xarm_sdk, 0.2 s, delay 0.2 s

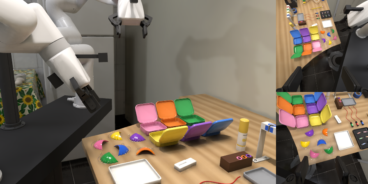R 319 -171 152, 53 14 -84, 36 -93 8, 65. L 358 136 331, 20 -49 -85, -92 -38 1, 89. Camera 562 -723 338, -20 95 -26, 98 21 1
right.set_servo_cartesian([319.3, -170.7, 152.1, 174.6, -32.8, 24.3])
right.set_gripper_position(621)
left.set_servo_cartesian([357.7, 135.5, 330.5, 179.6, -32.1, -67.2])
left.set_gripper_position(850)

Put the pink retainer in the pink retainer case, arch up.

right.set_servo_cartesian([322.0, -139.5, 91.4, 178.8, -32.9, 4.7])
left.set_servo_cartesian([357.7, 135.6, 330.5, 179.6, -32.2, -67.2])
